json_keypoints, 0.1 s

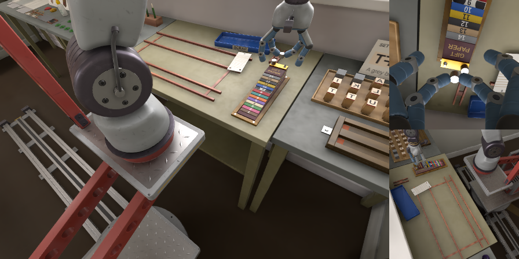R 731 -179 880, 1 0 -100, -24 97 0, 83, tips 19 -49 147, 18 50 147, -18 14 144, -18 -13 145. Base. Camera 174 -321 1225, 43 44 -78, 60 -79 -11
{"arm": {"points": [729.8, -179.0, 1000.2, 743.1, -229.0, 880.4, 718.5, -129.4, 880.0], "thumb": [18.6, -49.0, 146.6], "index": [18.4, 49.6, 146.7], "middle": [-18.4, 13.9, 144.2], "ring": [-18.4, -13.0, 144.5]}, "base": [0.0, 0.0, 0.000]}

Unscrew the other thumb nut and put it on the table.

{"arm": {"points": [730.7, -158.3, 1001.2, 718.3, -207.3, 880.8, 744.3, -107.8, 881.6], "thumb": [18.7, -49.0, 146.6], "index": [18.4, 49.5, 146.7], "middle": [-18.4, 7.1, 141.6], "ring": [-18.4, -5.4, 141.6]}, "base": [0.0, 0.1, 0.000]}
